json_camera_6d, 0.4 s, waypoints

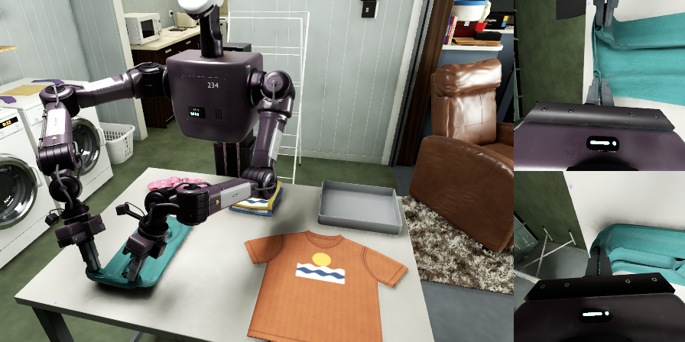R -419 242 850, 30 95 7, 24 -14 96, 3. L -308 258 827, -42 88 22, 24 -13 96, 4. Base. Camera 1513, -1 -86 -51
{"right": {"position": [-0.419, 0.242, 0.850], "rotation": [-0.923, 0.272, 0.272, 0.240, -0.145, 0.960], "gripper": 0.003}, "left": {"position": [-0.308, 0.258, 0.827], "rotation": [-0.876, -0.456, 0.154, 0.235, -0.126, 0.964], "gripper": 0.004}, "base": [0.000, 0.000, 0.000]}

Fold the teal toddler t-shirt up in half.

{"right": {"position": [-0.413, 0.205, 0.857], "rotation": [-0.922, 0.276, 0.270, 0.239, -0.144, 0.960], "gripper": 0.005}, "left": {"position": [-0.305, 0.219, 0.831], "rotation": [-0.873, -0.462, 0.156, 0.234, -0.116, 0.965], "gripper": 0.000}, "base": [0.000, 0.000, 0.000]}
